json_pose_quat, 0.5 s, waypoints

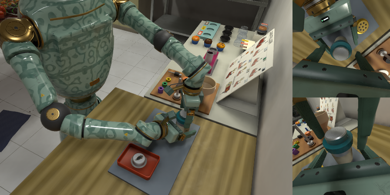R 624 59 62, 25 91 -33, 96 -27 -1, 100. L 623 56 114, 0 -1 -100, -64 77 0, 95. Base. Camera 846 -494 692, -45 60 -66, 77 64 5
{"right": {"position": [0.624, 0.059, 0.062], "rotation": [0.350, -0.652, -0.491, -0.458], "gripper": 0.100}, "left": {"position": [0.623, 0.056, 0.114], "rotation": [0.003, 0.340, -0.940, 0.002], "gripper": 0.095}, "base": [0.000, 0.000, 0.000]}

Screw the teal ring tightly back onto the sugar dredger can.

{"right": {"position": [0.604, -0.006, 0.098], "rotation": [0.350, -0.652, -0.492, -0.458]}, "left": {"position": [0.605, 0.091, 0.190], "rotation": [0.003, 0.495, -0.869, 0.002]}}
